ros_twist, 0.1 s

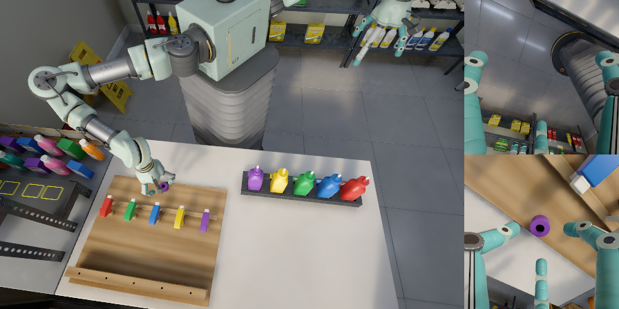R 149 -512 73, 0 1 -100, -68 -73 0, 65, tips 0 -40 146, 35 21 146, -35 20 146. L 452 199 415, 0 0 -100, 0 -100 0, 142, tips 0 82 147, 71 -41 147, -71 -41 147. Base. Camera 581 -548 879, -34 34 -88, 72 69 -1

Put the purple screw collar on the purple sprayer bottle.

right_twist: {linear: {x: 0.006, y: 0.002, z: -0.047}, angular: {x: 0.00, y: 0.00, z: 0.00}}
right_gripper: {position: 0.063}
right_thumb: {thumb_x: 0.000, thumb_y: 0.038, thumb_z: 0.001}
right_index: {index_x: -0.033, index_y: -0.018, index_z: 0.001}
right_middle: {middle_x: 0.037, middle_y: -0.019, middle_z: 0.001}
left_twist: {linear: {x: 0.000, y: 0.000, z: 0.000}, angular: {x: 0.00, y: 0.00, z: 0.00}}
left_gripper: {position: 0.142}
left_thumb: {thumb_x: 0.000, thumb_y: 0.000, thumb_z: 0.000}
left_index: {index_x: 0.000, index_y: 0.000, index_z: 0.000}
left_middle: {middle_x: 0.000, middle_y: 0.000, middle_z: 0.000}
cmd_vel: {linear: {x: 0.000, y: 0.000}, angular: {z: 0.00}}
